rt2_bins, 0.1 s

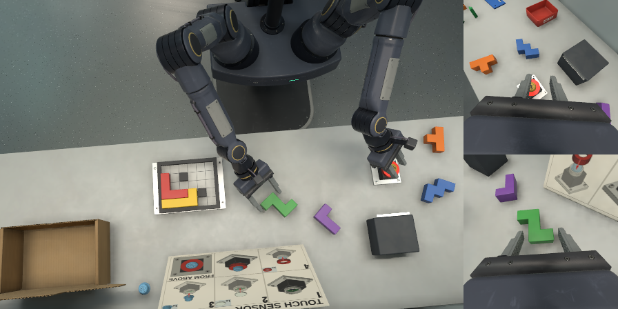R 607 -87 43, 58 46 -67, 62 -78 0, 71. L 564 288 145, 45 54 -71, 77 -64 0, 37. Base. Camera 767 -213 1309, -24 2 -97, 9 100 0

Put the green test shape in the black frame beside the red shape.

0 129 129 125 128 128 128 90 128 128 128 128 128 128 169 128 128 128
